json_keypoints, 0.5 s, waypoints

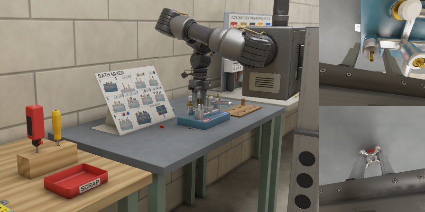R 609 -412 848, 0 0 -100, -100 -7 0, 31. L 399 5 932, 0 -1 -100, -24 -97 0, 52. Base. Camera -346 1535 1304, 52 -82 -22, -84 -54 1
{"right": {"points": [609.0, -412.3, 967.8, 634.3, -410.8, 847.8, 583.7, -414.2, 847.8]}, "left": {"points": [397.9, 5.8, 1052.4, 390.0, -30.1, 932.6, 407.0, 40.2, 932.2]}, "base": [0.0, 0.0, 0.000]}

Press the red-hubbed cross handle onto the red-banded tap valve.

{"right": {"points": [571.8, -340.4, 1028.4, 591.6, -337.1, 908.4, 551.6, -344.8, 908.4]}, "left": {"points": [408.2, 66.6, 1101.5, 402.7, 36.9, 981.6, 416.2, 94.8, 981.3]}, "base": [-0.1, 0.0, 0.000]}
